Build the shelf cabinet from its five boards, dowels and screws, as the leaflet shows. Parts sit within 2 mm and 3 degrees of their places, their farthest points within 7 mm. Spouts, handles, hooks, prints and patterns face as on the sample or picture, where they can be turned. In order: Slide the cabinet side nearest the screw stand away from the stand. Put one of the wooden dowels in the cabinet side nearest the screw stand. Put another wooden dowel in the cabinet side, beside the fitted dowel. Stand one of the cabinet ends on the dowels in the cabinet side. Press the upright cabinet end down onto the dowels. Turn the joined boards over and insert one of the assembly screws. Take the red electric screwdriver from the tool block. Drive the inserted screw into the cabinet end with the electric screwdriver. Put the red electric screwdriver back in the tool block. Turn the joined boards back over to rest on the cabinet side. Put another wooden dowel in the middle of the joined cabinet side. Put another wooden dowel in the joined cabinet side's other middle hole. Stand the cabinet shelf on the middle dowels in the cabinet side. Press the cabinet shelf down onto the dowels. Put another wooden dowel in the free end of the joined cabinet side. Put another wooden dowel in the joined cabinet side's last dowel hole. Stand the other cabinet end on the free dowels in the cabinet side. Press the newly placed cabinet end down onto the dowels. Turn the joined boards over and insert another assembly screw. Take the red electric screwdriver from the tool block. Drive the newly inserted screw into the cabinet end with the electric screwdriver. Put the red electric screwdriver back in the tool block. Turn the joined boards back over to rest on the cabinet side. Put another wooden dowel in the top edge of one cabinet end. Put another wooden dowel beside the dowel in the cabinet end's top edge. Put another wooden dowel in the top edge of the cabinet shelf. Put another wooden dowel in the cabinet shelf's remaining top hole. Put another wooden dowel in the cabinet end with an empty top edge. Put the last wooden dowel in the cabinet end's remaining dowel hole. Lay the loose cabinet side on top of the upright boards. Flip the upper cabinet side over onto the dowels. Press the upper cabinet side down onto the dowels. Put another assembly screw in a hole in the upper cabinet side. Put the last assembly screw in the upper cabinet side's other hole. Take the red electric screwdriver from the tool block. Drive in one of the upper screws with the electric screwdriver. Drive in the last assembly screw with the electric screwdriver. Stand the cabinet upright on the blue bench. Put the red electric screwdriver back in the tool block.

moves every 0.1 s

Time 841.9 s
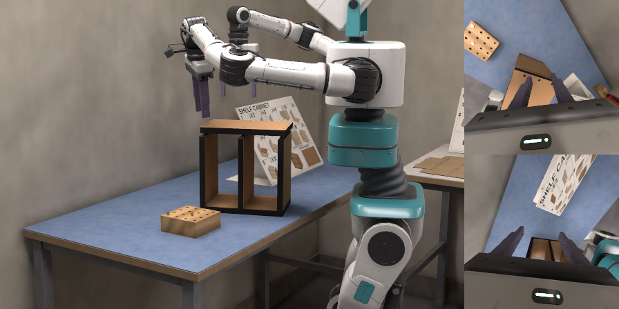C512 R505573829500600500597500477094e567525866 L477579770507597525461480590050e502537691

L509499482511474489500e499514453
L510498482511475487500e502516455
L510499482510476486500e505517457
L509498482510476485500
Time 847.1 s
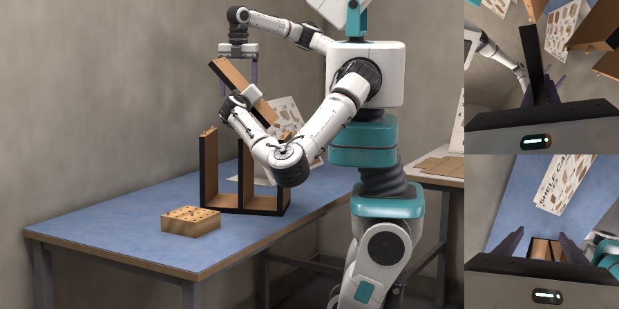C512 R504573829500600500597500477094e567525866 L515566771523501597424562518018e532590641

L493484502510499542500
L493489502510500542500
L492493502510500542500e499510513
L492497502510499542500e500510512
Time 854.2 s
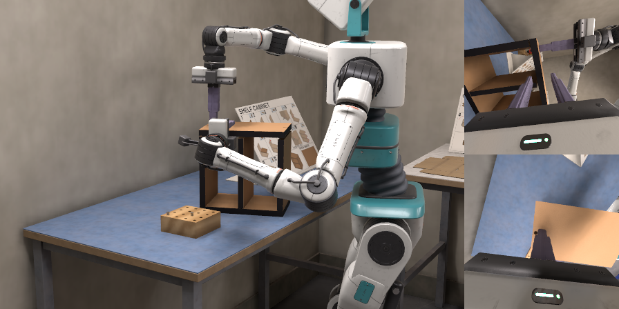C512 R485588772498600500597502477000e535527828 L498589743521500598500400500050e550607647

hold
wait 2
L496501500
L495501501
L496502501
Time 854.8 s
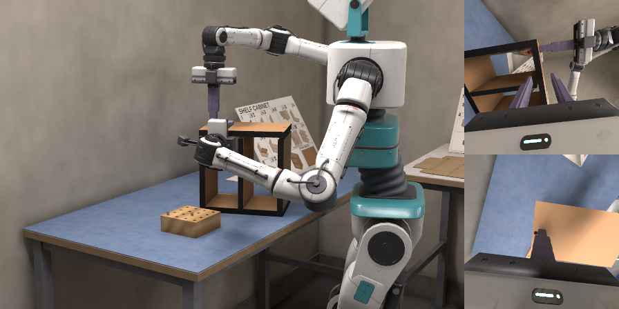C512 R485588772498600500597502477000e535527828 L497589743521500598500400500050e549607647

hold
hold
R501521500
R501512500
R501502500e500497499
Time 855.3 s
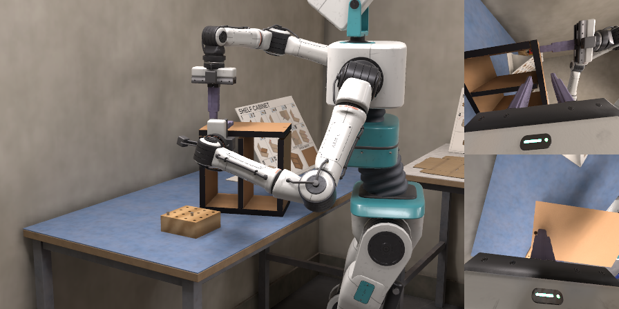C512 R485588772499600500597501477000e535527827 L497589743521500598500400500050e549607647

R504495499
R510490498 L500499500
R522491496500500500500
R533497493
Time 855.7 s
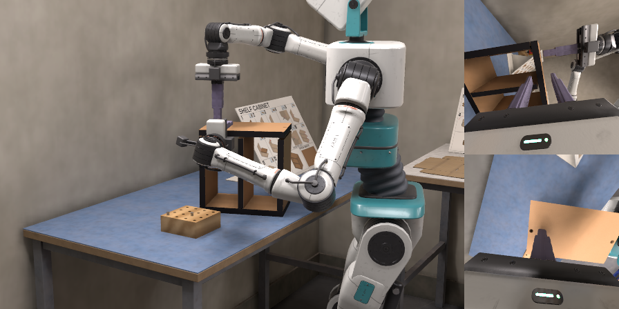C512 R490585770500600500597500477000e536524829 L497589743521500598500400500050e549607647

R539500491
R542500490e507492510
R543500490
R544500491
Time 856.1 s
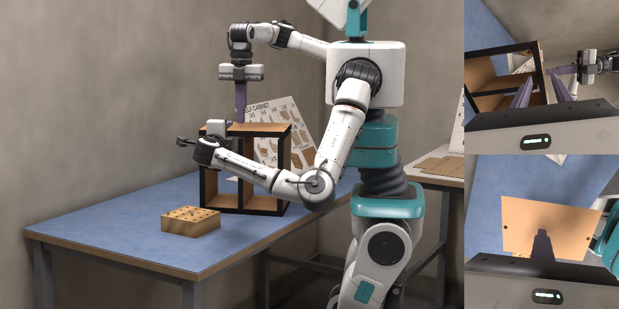C512 R508585766499600500597501477000e539522834 L497589743521500598500400500050e549607647

R544500490
R543500490e504492501
R540500491
R536501492
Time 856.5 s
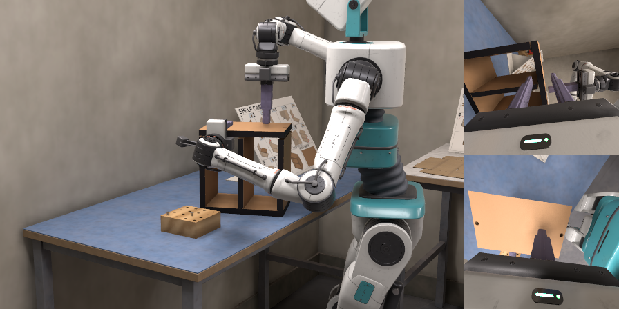C512 R527585762499600500597501477000e541518835 L497589743521500598500400500050e549607647

R523505495
R511509497
R504512499
R501513500
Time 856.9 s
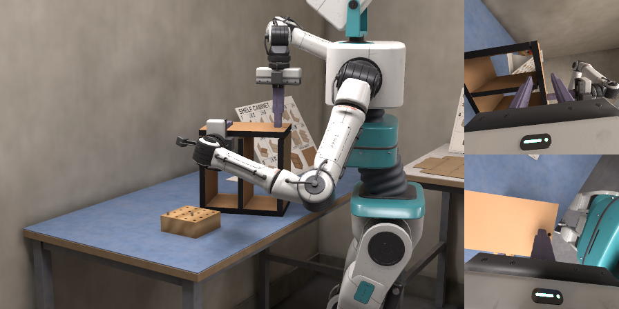C512 R533587760499600500597501477000e541519835 L497589743521500598500400500050e549607647

R501517500
R501520500
R501520500
hold
hold
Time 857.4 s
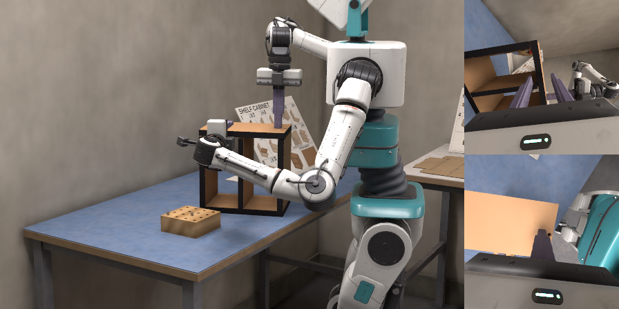C512 R533588760499600500597501477000e541519835 L497589743521500598500400500050e549607647

hold
R500509500
R500499500
R495493501
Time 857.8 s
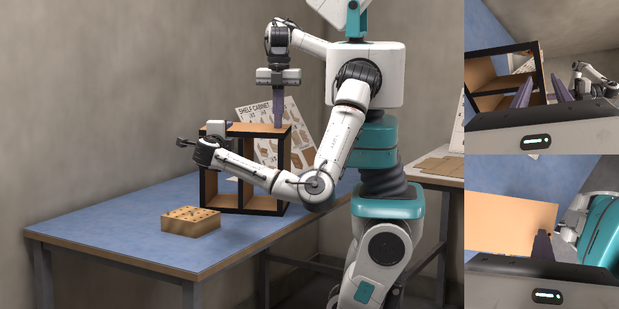C512 R533588760500600500597500477000e541519835 L497589743521500598500400500050e549607647

R488489502e502494501
R476493506e502497503
R465498509
R458500510
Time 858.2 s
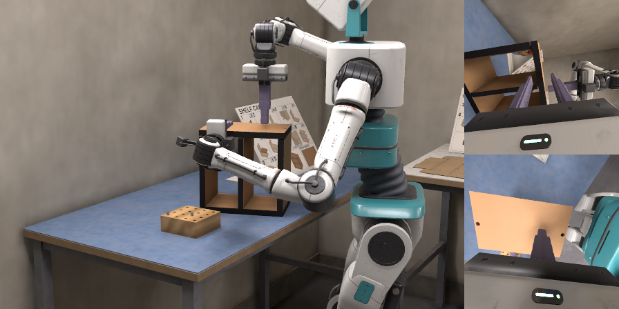C512 R521585763500600500597500477000e541519836 L497589743521500598500400500050e549607647

R456500509
R456501509
R456501510
R456501510e495503491
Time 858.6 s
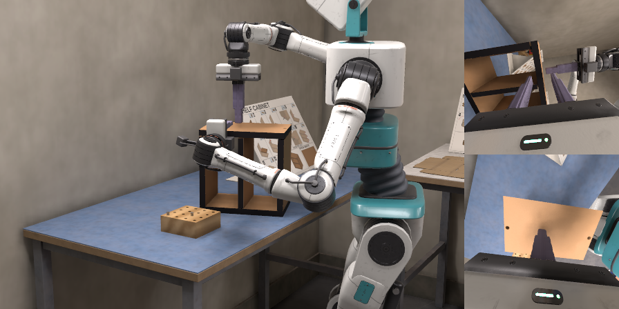C512 R502585768501600500597499477000e538523833 L497589743521500598500400500050e549607647

R457500510e494501487
R461499509e494503487
R467501507e494504488
R479506504
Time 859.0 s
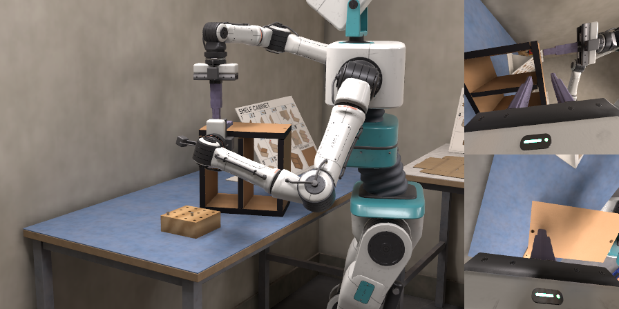C512 R487585771501600500597499477000e536525828 L497589743521500598500400500050e549607647

R491511501
R498513501
R500513500
R500517500
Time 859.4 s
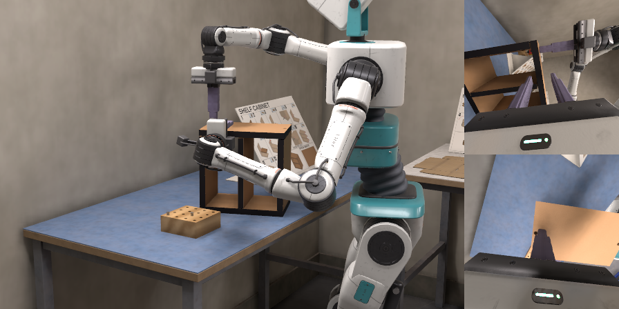C512 R485588772499600500597501477000e535526827 L497589743521500598500400500050e549607647

R500521500
R500522500
hold
hold
R500514500 L495505498496499497470
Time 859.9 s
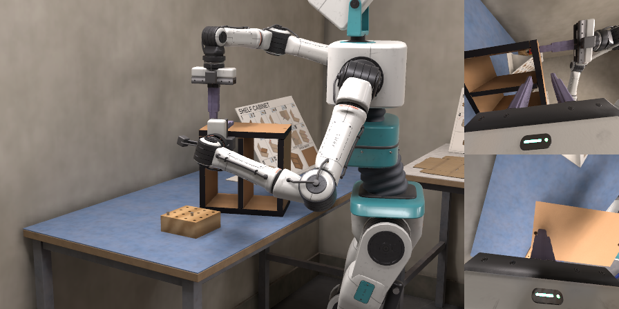C512 R485588772499600500597501477000e535527827 L497589743521500598500400500050e549607647

R500506500 L492509495490498494500
R500494500 L490514491485497490500
R500483500 L489518488480496487500e489477478
R501478499 L489521486477495486500
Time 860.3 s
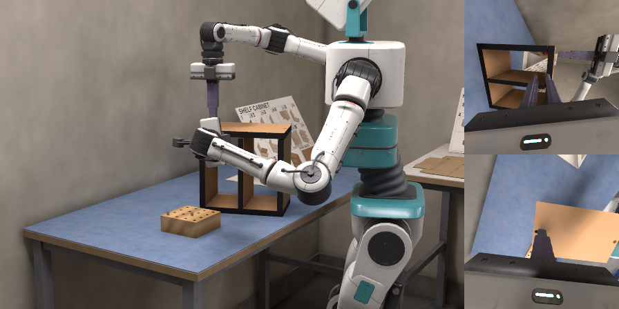C512 R485584772500600500597500477000e535525827 L493596739518523596483405526020e546600640

R501482499 L489522484476493485500
R500491500e502492498 L488523483476492485500
L488523483476491486500
L488523483476489486500
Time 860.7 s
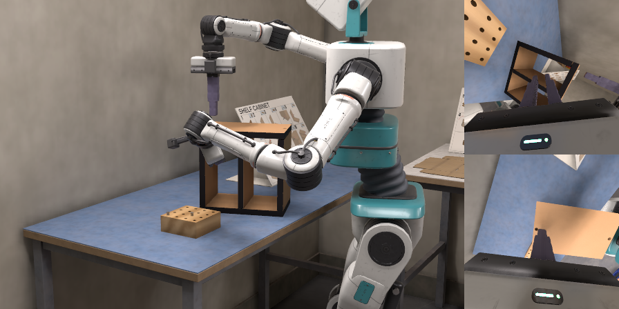C512 R485580772500600500597500477000e536522826 L487606731514552584458426553020e539590634

L488522482476488487500
L488522482476486488500
L487522482476485490500
L487521482477484491500
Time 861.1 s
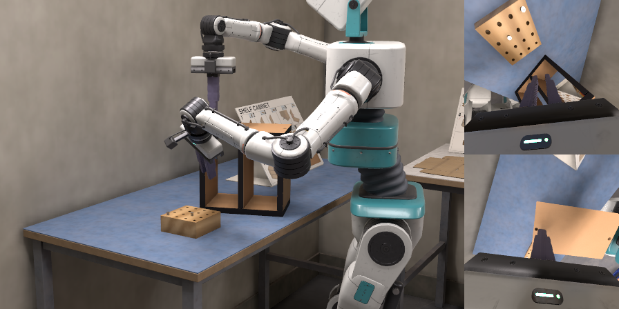C512 R485580772500600500597500477000e536522826 L482615724510575566438453563020e532583635

R500500500 L488520481477483492500
L488520480477482493500
L487520480478481495500
L487519481478480497500
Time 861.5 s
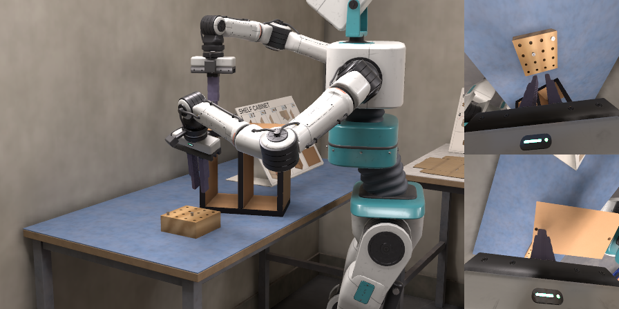C512 R485580772500600500597500477000e536522826 L476625714504594535416484551020e526580639

L488518481478480498500
L489517482480481499500
L490515483482482499500
L493511487486486500500
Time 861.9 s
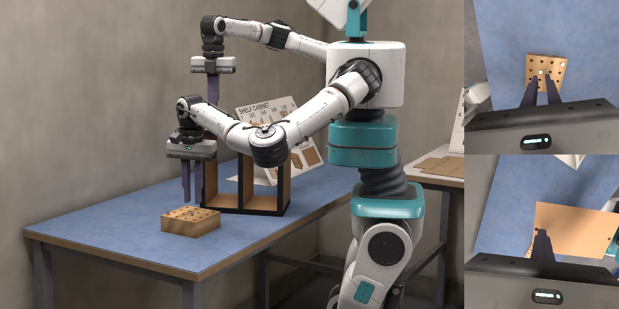C512 R485580772500600500597500477000e536522826 L471631707500600506404498528020e520579646

L495507492490492500500
L498504496495496500500
hold
hold
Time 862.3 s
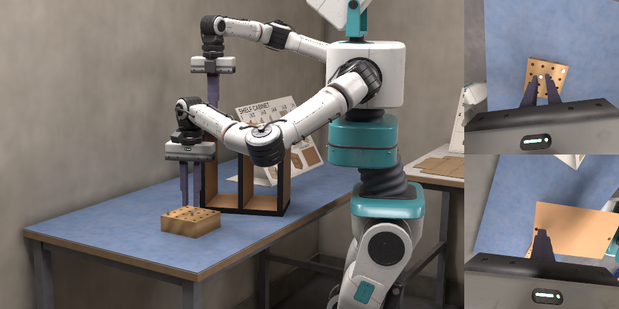C512 R485580772500600500597500477000e536522826 L470633705499600500403500523020e518579649

L500500500
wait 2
L501500500
L502500500
L502500500
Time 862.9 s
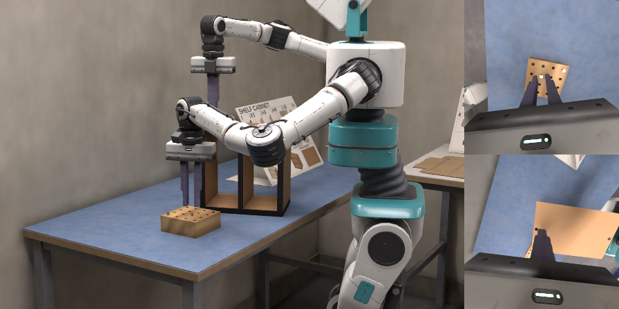C512 R485580772500600500597500477000e536522826 L471633705499600500403499523020e519579649

hold
hold
R503499510 L500507500
R507498522 L500514501
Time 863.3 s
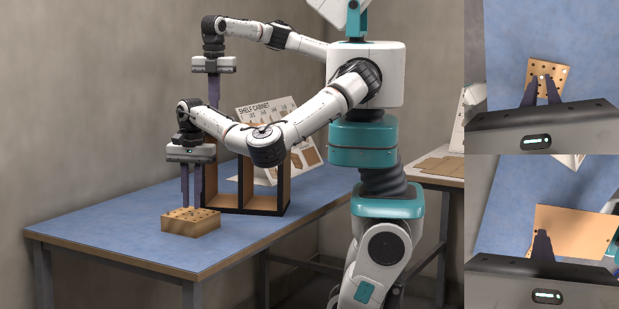C512 R486580775500600500597500477000e536522827 L471635705499600500403499523020e519580648

R512496536 L501515501
R516495547 L500513501500500500480
R518494553e526499544 L500507500
R518494556e530498542 L500500500
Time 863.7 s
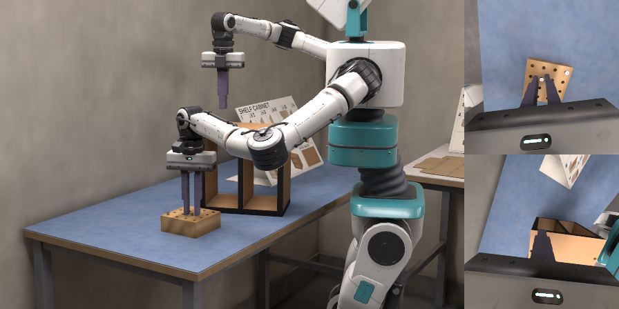C512 R492578792499600500597501477000e545523845 L471639705500600500403500523018e520581649

R519494557e532500539 L500490500
R519494557 L500480500
R518494554 L500471500
R516494548 L500467502e491482499
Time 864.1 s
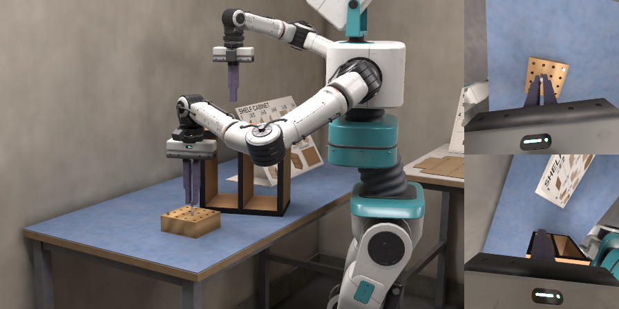C512 R500575817500600500597500477000e560524861 L471631705499600500403499523008e518579648

R512496536 L500466508e487475501
R508498524 L502465515e485473506
R503499511 L504462526e482466511
L505458535e479456517
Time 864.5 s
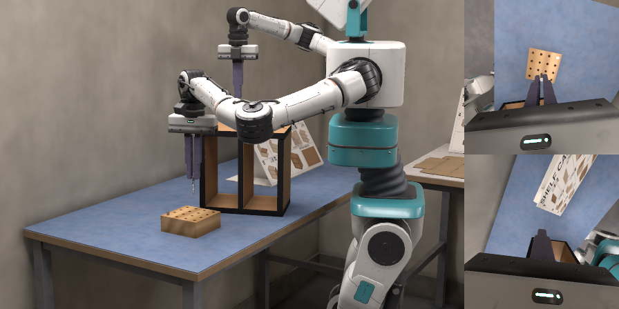C512 R504574829500600500597500477000e567525866 L472613714499600500403499523008e512566651

R500500500 L506455539e480452522
L506454539e483453527
Re500500500 L505454539e487454530
L505454539e491454533
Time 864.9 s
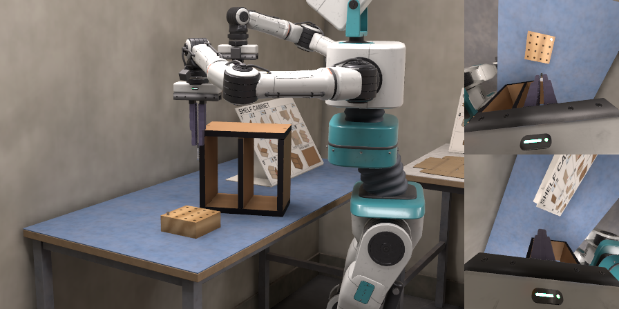C512 R504574829500600500597500477000e566525866 L475592732500600500403500523008e504545663

L506454540e496455533
L506455540e499457538
L505456539e503462539
L505460540e506466541
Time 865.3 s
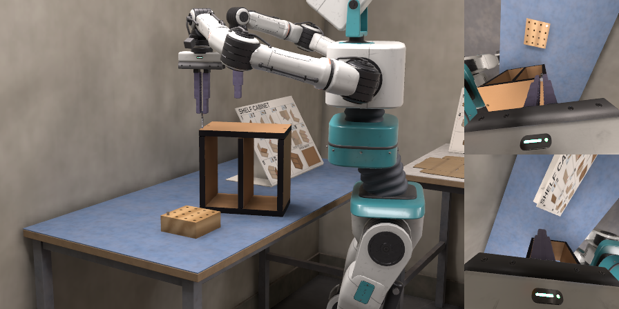C512 R504574829500600500597500477000e566525866 L478573749500600500403500523008e504526680

L506474542e507476541
L506490544
L506505542
L505513536
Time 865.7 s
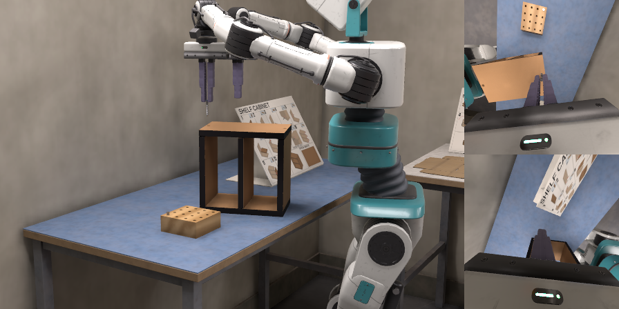C512 R504574829500600500597500477000e566525866 L480570768500600499403500523008e506520698

L503517522
L501516510
L500510503
hold
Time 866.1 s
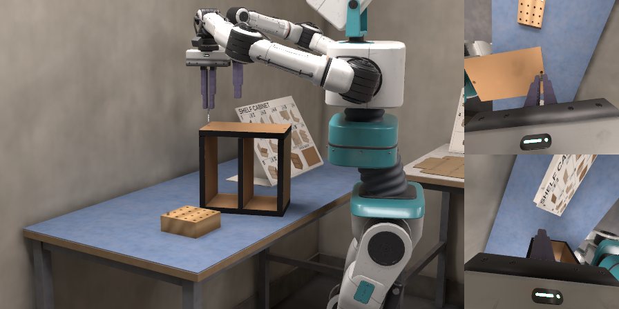C512 R504574829500600500597500477000e566525866 L481575772499600500403499523008e507523703

hold
hold
L499504499
L499509498
L499511498
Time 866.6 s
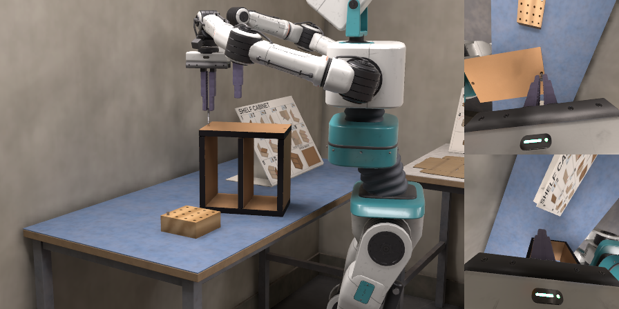C512 R504574829500600500597500477000e566525866 L481577772499600500403500523008e506525703

L500511499
L500511500
L500510501
L500505501
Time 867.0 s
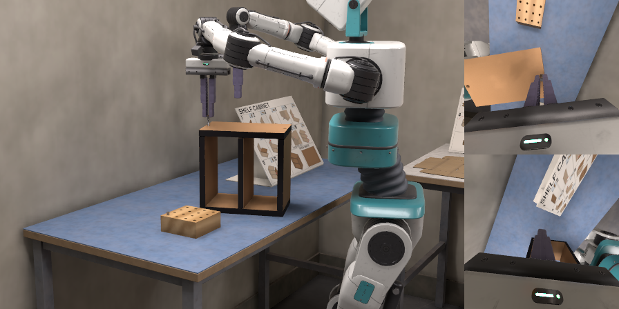C512 R504574829500600500597500477000e566525866 L481582772499600500403500523008e505527702

L500501500
hold
L500500500
L500500500500500500516e501496500
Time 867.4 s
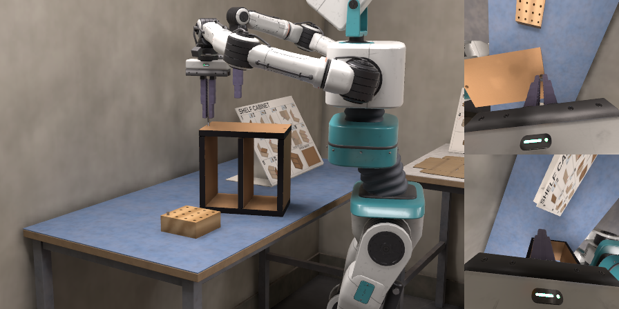C512 R504574829500600500597500477000e566525866 L481582772499600500403499523008e505527702

hold
hold
hold
hold
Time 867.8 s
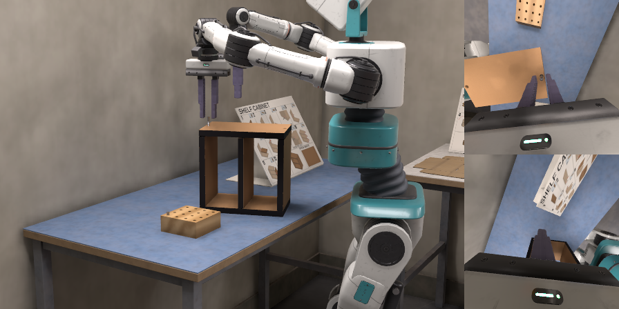C512 R504574829500600500597500477000e566525866 L481582772499600500403499523024e505526702

hold
L500499500
L500490500
L500481498500500500495
L497483491
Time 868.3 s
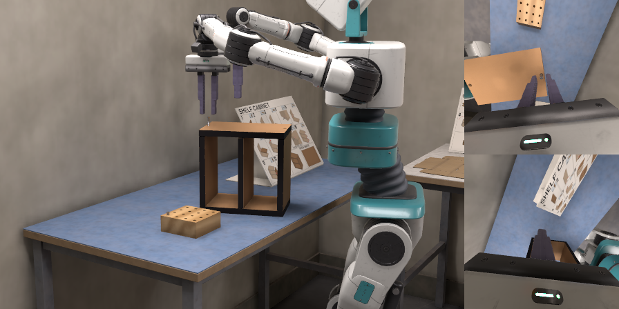C512 R504574829500600500597500477000e566525866 L481578771499600500403499523024e506524702

L492490480
L486499465
L481509454e494505459
L480525452e494512458
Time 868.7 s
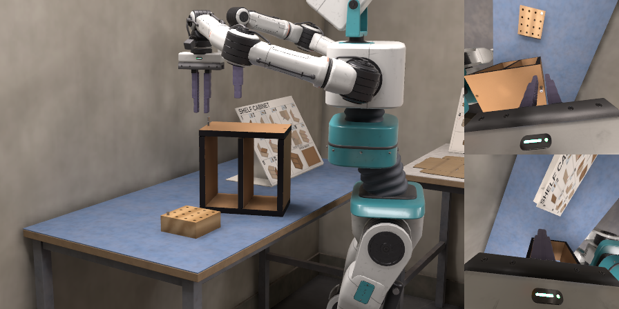C512 R504574829500600500597500477000e566525866 L475577757499600500403499523019e504525689

L482538455e495520460
L483546458e498524461
L484547459e500524465
L484548459e502523469
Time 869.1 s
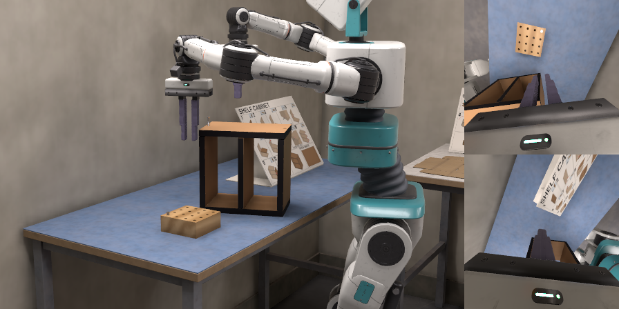C512 R504574829500600500597500477000e566525866 L467596738499600500403499523019e503535672

L484548460
L484548460
L484547460
L484546461500500500500
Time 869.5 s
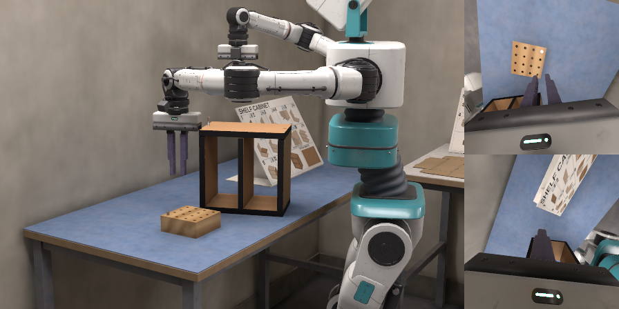C512 R504574829500600500597500477000e566526866 L460617720500600500403500523019e505545660

L485542465
L489532473e505511489
L493520482
L496509492
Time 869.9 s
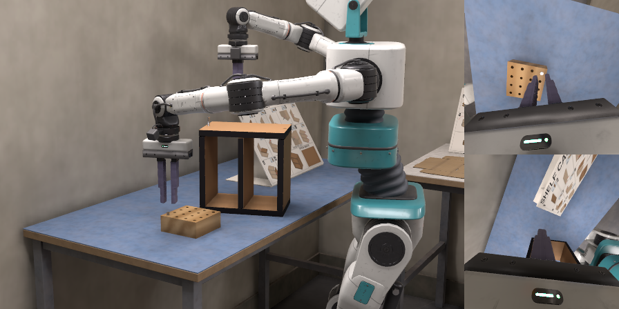C512 R504574829500600500597500477000e566526866 L455632708500600500403500523019e507551655

hold
hold
hold
hold
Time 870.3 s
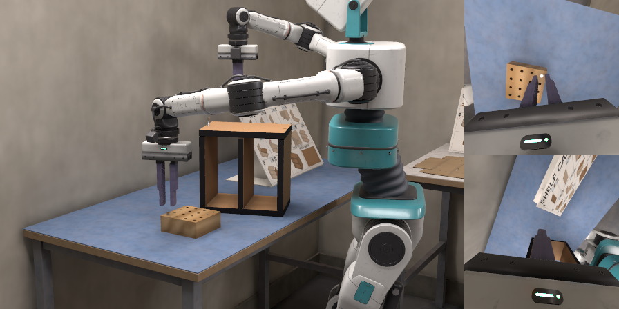C512 R504574829500600500597500477000e566526866 L454633707500600500403500523019e507552655

L500507500
L500514499
L500516499
L500513500500500500481
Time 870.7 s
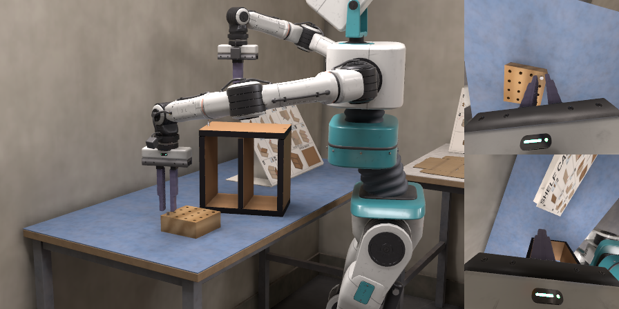C512 R504574829500600500597500477000e566526866 L454637707500600500403500523019e507554656

hold
L500502500
hold
hold
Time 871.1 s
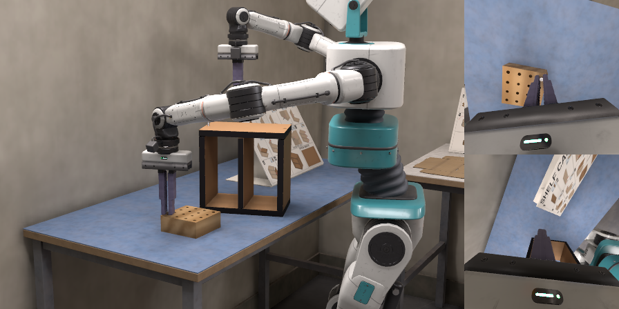C512 R504574829500600500597500477000e566526866 L454639707500600500403500523009e507555656

hold
L501498500
L501489500
L500478500
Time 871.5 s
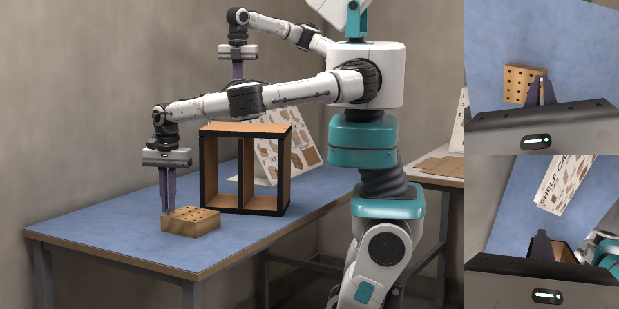C512 R504574829500600500597500477000e566526866 L455636707500600500403500523008e507554656

L500470500
L502466501e500482497
L509466506
L519467512
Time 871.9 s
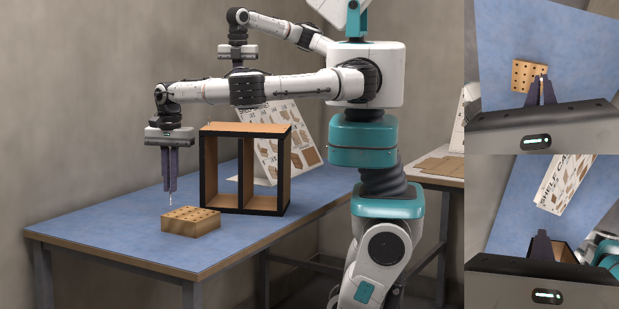C512 R504574829500600500597500477000e566525866 L457621709499600500403499523008e508547654

L530465519
L539463524
L543461526
L543461527e499479506
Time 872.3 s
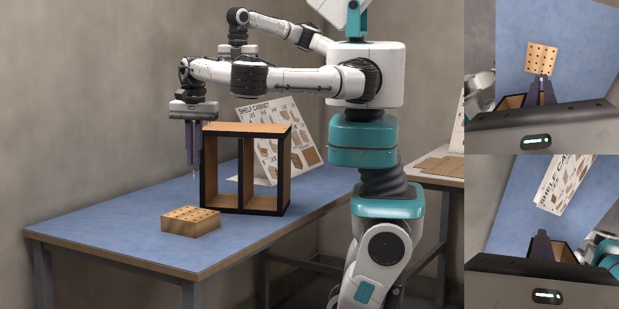C512 R504574829500600500597500477000e566526866 L474604719499600500403499523008e509540652

L543461527
L543461527
L543461527
L543460527
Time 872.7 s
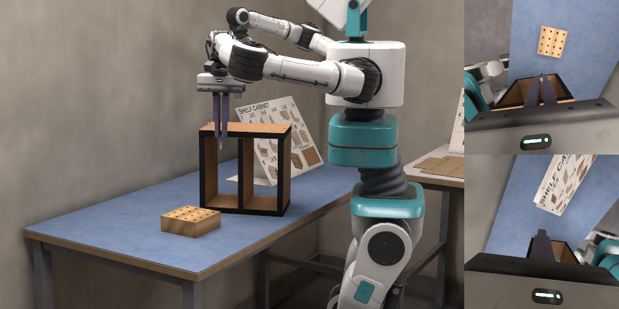C512 R504574829500600500597500477000e566525866 L493587731499600500403499523008e508531657

L544460527
L544461528e500472526
L545464529
L547470530
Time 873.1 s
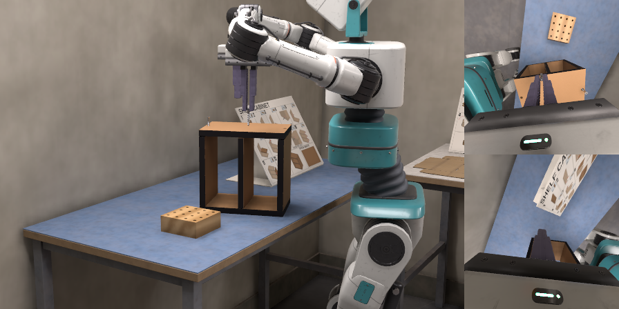C512 R504574829500600500597500477000e566525866 L513570743499600500403499523008e508519668

L550484531
L551498532
L546507529e503487535
L537511523
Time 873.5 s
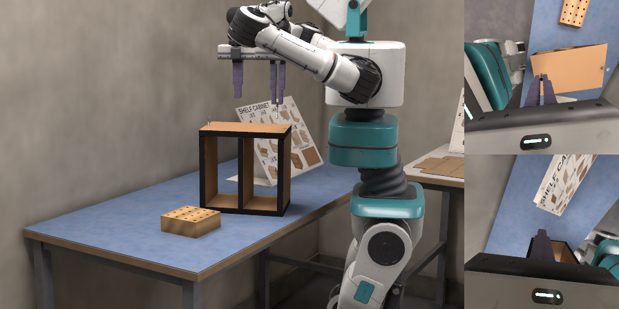C512 R504574829500600500597500477000e566525866 L534570756499600499403499523008e509511685

L523515514
L510516507
L503510502
hold
